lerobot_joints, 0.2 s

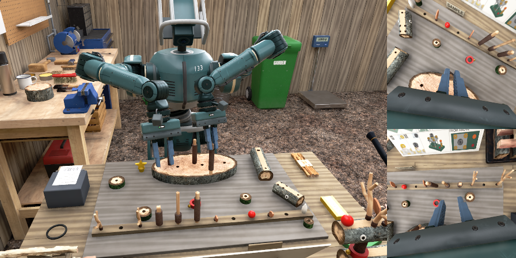R joints 115 24 -112 78 -78 68 -139, 599 -106 1065, 35 8 -93, 19 -98 -1, 30. L joints 128 17 -120 107 -85 67 -81, 474 63 1036, 40 10 -91, 25 -97 1, 11. Torso joints 386. Base. Camera 1350 -120 1556, -88 12 -46, 13 99 1
{"right_j1.pos": 115.2, "right_j2.pos": 23.7, "right_j3.pos": -111.5, "right_j4.pos": 78.2, "right_j5.pos": -78.4, "right_j6.pos": 68.3, "right_j7.pos": -138.6, "right_grip.pos": 27, "left_j1.pos": 127.6, "left_j2.pos": 17.4, "left_j3.pos": -120.1, "left_j4.pos": 107.5, "left_j5.pos": -84.9, "left_j6.pos": 67.1, "left_j7.pos": -81.0, "left_grip.pos": 10, "t1.pos": 385.8, "forward.pos": 0.0, "left.pos": 0.0, "turn_left.pos": 0.0}

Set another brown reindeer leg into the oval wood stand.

{"right_j1.pos": 115.2, "right_j2.pos": 23.7, "right_j3.pos": -111.5, "right_j4.pos": 78.3, "right_j5.pos": -78.4, "right_j6.pos": 68.3, "right_j7.pos": -138.5, "right_grip.pos": 27, "left_j1.pos": 130.2, "left_j2.pos": 16.7, "left_j3.pos": -117.7, "left_j4.pos": 115.3, "left_j5.pos": -84.1, "left_j6.pos": 68.5, "left_j7.pos": -73.2, "left_grip.pos": 0, "t1.pos": 385.8, "forward.pos": -0.1, "left.pos": 0.1, "turn_left.pos": 0.0}
